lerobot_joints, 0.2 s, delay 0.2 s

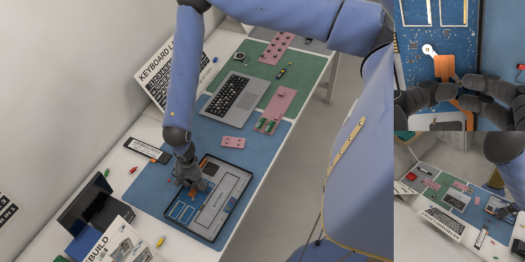R joints 99 9 -139 107 -46 -8 -162, 653 -35 24, 8 -6 -100, 96 -27 9, 3, tips 0 -14 158, 15 13 161, -15 9 159. Torso joints 820. Base. Camera 207 581 1239, 33 -55 -77, -92 -35 -14
{"j1.pos": 98.8, "j2.pos": 8.9, "j3.pos": -138.9, "j4.pos": 106.6, "j5.pos": -45.6, "j6.pos": -8.2, "j7.pos": -162.0, "grip.pos": 2, "thumb_x.pos": 0.0, "thumb_y.pos": -14.2, "thumb_z.pos": 158.2, "index_x.pos": 15.2, "index_y.pos": 13.0, "index_z.pos": 160.5, "middle_x.pos": -15.2, "middle_y.pos": 9.1, "middle_z.pos": 159.1, "t1.pos": 820.2, "forward.pos": 0.0, "left.pos": 0.0, "turn_left.pos": 0.0}

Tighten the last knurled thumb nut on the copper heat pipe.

{"j1.pos": 92.5, "j2.pos": 14.3, "j3.pos": -127.9, "j4.pos": 103.9, "j5.pos": -57.2, "j6.pos": -7.1, "j7.pos": -129.1, "grip.pos": 0, "thumb_x.pos": 0.0, "thumb_y.pos": -12.4, "thumb_z.pos": 157.5, "index_x.pos": 15.2, "index_y.pos": 9.0, "index_z.pos": 159.1, "middle_x.pos": -15.2, "middle_y.pos": 9.1, "middle_z.pos": 159.0, "t1.pos": 816.3, "forward.pos": 0.0, "left.pos": 0.0, "turn_left.pos": 0.0}
